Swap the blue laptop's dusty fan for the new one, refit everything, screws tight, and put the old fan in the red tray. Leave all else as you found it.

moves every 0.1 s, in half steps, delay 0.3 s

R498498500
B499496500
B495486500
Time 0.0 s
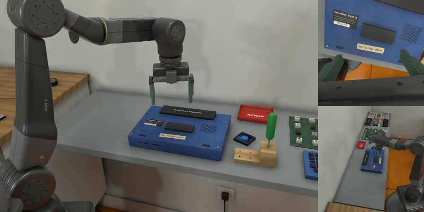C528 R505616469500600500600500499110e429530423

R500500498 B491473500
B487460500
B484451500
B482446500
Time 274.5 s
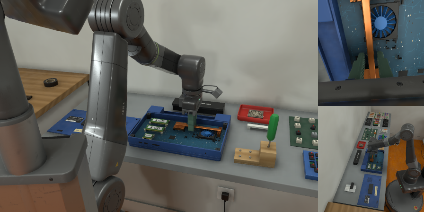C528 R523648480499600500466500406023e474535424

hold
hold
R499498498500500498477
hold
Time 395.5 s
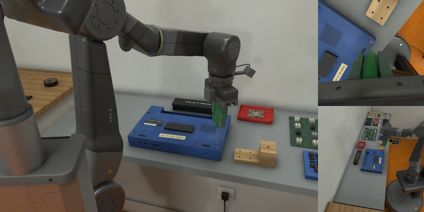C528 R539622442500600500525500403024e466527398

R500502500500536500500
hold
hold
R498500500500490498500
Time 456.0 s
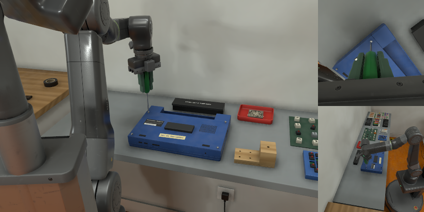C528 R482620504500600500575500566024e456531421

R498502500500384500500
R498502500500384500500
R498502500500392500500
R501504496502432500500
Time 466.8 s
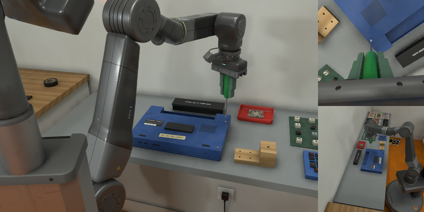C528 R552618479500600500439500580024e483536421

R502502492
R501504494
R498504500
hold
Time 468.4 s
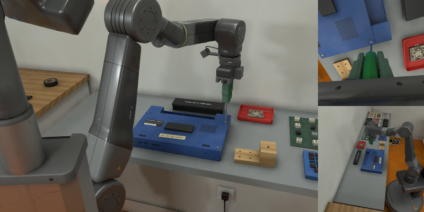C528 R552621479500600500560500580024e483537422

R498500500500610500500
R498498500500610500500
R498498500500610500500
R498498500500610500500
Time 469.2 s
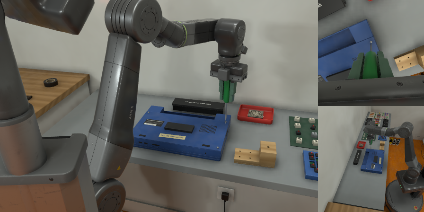C528 R552621479500600500573500431024e483537423

R497492497502420500500
R499494498500394500500
R498496500500386500500
R498498500500384500500
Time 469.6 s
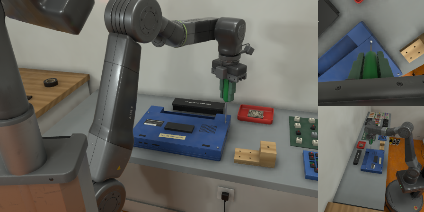C528 R552620479500600500566500425024e483537422

R499498498500384498500
R497498497500384498500
R497498497500384500500
R499498498500384500500
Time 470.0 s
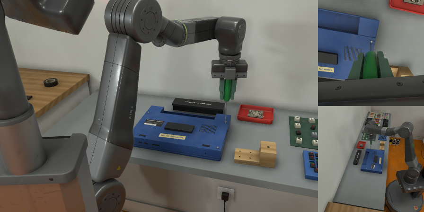C528 R552620479499600500600501503024e483537422

R499498498500384500500
R498498500500384500500
R498500500500382500500
R498502500500382500500
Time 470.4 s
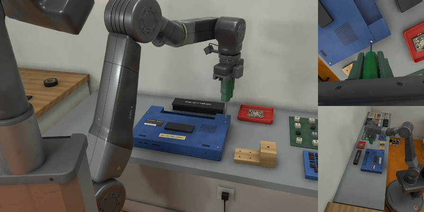C528 R552620479500600500561500579024e483537422

R498502501502384500500
R496502499502392500500
R499502496500434500500
R502504492500478498500
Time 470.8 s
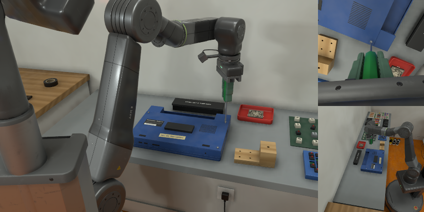C528 R552620479500600499476501597024e483537422

R504504493
R501500494500500500500
hold
hold
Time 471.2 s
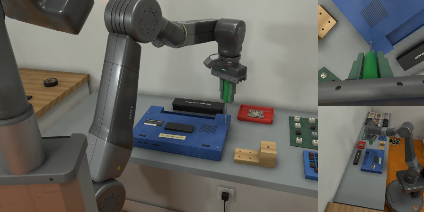C528 R552621479500600501439499579024e483537422

R498500500497548497500
R496500501497594497500
R498500500498608500500
R498500500500610500500
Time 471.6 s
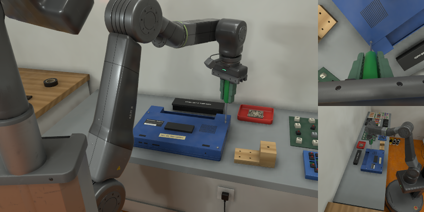C528 R552621478499600501443499582024e484537422

R498500500500612500500
R498500500498610500500
R498500500500610500500
R496500499500610500500
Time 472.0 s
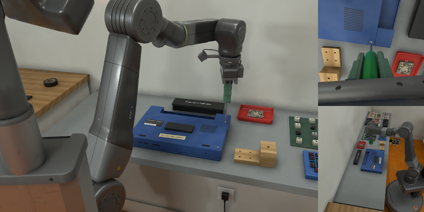C528 R552621479500600500522500598024e484537422

R496500499500610500500
R498500500500608500500
R498500500500608500500
R498500500500610500500
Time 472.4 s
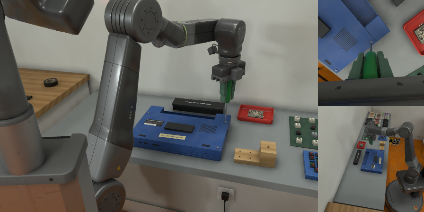C528 R552621479500600500588500548024e483537422

R498498500500610500500
R498498500500610500500
R498498500500610500500
R499496498502598500500
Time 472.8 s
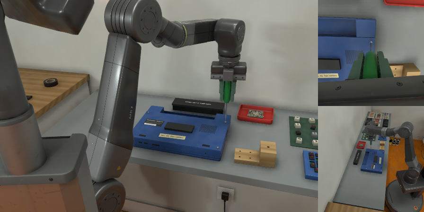C528 R552621479500600500597500477024e483537422

R499494498502536500500
R498490500500468500500
R496492499500420500500
R496494499500394500500
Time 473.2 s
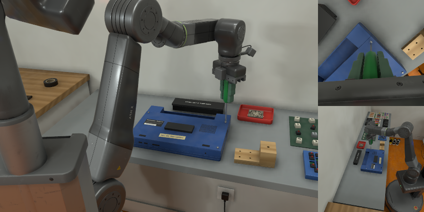C528 R552621479500600500549500413024e483537422

R499496498500386500500
R499498498500384500500
R499498498500384500500
R497498497500384500500
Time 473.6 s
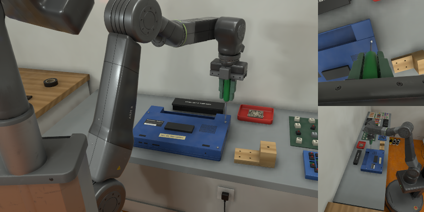C528 R552620479500600500591500459024e483537422

R497498497500384500500
R499498498500384498500
R498498500500382498500
R498498500500382500500
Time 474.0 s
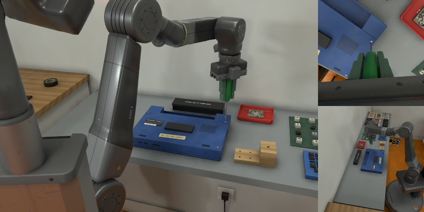C528 R552620479499600500594501535024e483537422

R498500500500384500500
R498502500500384500500
R498502500500384500500
R498502500500392500500
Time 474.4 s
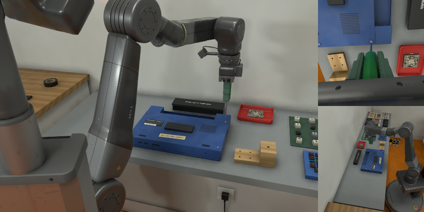C528 R552620479500600500520500598024e483536422

R499502496502432500500
R502504492
R502504492
R501500496498500500500
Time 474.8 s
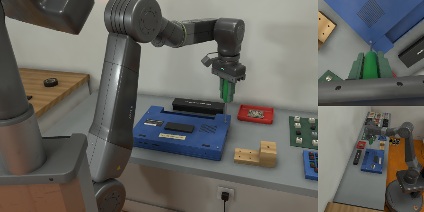C528 R552621479500600500442500582024e483537423

hold
hold
R499500498499548498500
R496500499498594500500
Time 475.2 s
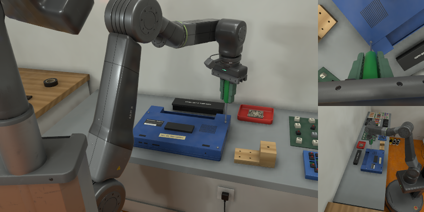C528 R552621479499600501439499579024e484537422

R496498501498610500500
R498500500498610500500
R498500500498610500500
R498498500500610500500
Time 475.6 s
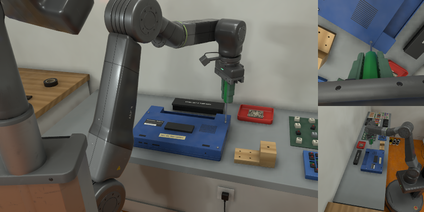C528 R552621479500600501480499598024e483537422

R496500499500610500500
R496500499500610500500
R498500500500610500500
R498498500500610500500
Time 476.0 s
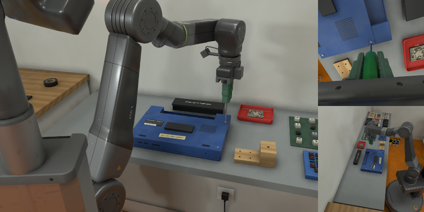C528 R552621479500600500560500580024e483537422

R498500500500610500500
R498498500500608500500
R498498500500608500500
R498498500500610500500
